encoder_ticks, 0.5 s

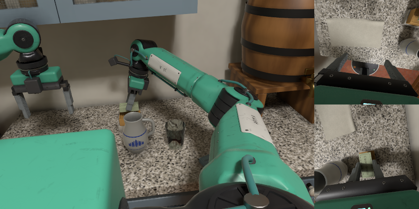R joints 74 24 -62 63 -97 90 -55, 751 -135 103, 1 34 -94, 100 1 1, 34. L joints 94 27 -83 96 94 -98 70, 585 77 200, 0 0 -100, 0 -100 0, 110. Torso joints 648. Camera 3 -183 527, 86 -6 -50, -10 -99 -5
2892,2316,1340,2769,946,3069,1423,34,3117,2356,1105,3144,3121,928,2843,110,648

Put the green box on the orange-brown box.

2866,2305,1349,2751,925,3058,1413,26,3116,2355,1105,3144,3121,928,2843,110,648
